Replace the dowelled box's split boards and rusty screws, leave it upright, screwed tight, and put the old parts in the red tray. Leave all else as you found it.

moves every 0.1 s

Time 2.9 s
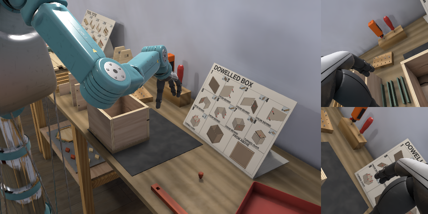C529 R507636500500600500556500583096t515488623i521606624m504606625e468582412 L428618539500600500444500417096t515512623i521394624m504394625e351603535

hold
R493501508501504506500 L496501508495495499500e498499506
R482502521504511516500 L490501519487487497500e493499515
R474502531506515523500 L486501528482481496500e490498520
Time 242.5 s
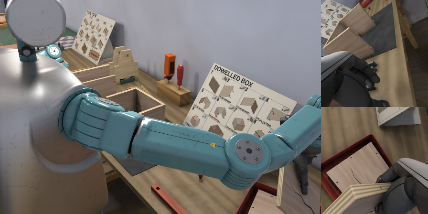C529 R589652400475573437522568570000t495540619i520539619m505557626e542608373 L402673566499600500408500540037t514479625i521428625m504428625e346631519

Rt535535481i499492495m501475483e501517500 L499506500e499513501
R500500499500500500500 L500501500
hold
hold
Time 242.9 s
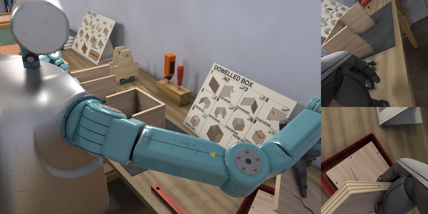C529 R589653400475573437522568570000t495539619i520540620m504557626e542612373 L402674566500600500408500540037t514479625i521428625m504428625e346634520

R500501501
L500501500
R499498501500502498500
R499495502498505492500
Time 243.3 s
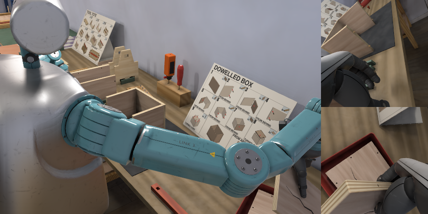C529 R589653401475573437523568570000t495539619i520541620m504557626e542612372 L402674566499600500408500540037t514479625i521428625m504428625e346634520

R499493503497508487500
R499493504496509486500t534536480i499492495m502476484
R499495504496510486500
R499501504497510486500
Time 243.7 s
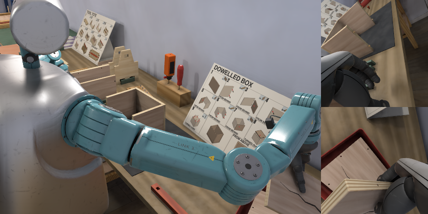C529 R589651402481574436545565562000t495540619i520541620m504557626e541612367 L402674566499600500408500540037t514479625i521428625m504428625e346634520

R499505504497510485500
R498509504496510485500t534536480i499490494
R498511504496510486500
R499512504496509486500i499488493
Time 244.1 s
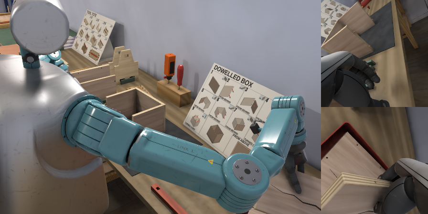C529 R588654403488574434566556550000t496539619i520543621m504557626e540614364 L402674566499600500408500540037t514479625i521428625m504428625e346634520

R499513504496509486500
R498514504496509486500
R499516504497510486500
R499520504496510485500
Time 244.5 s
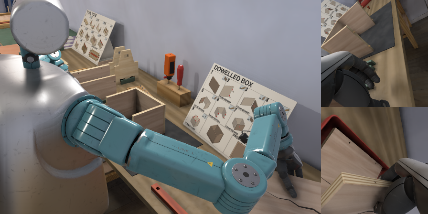C529 R588660405493573432582543537000t496539619i520543621m504557626e539617365 L402674566499600500408500540037t514479625i521428625m504428625e346634520

R499519504497508487500
R499511503498504493500
hold
hold
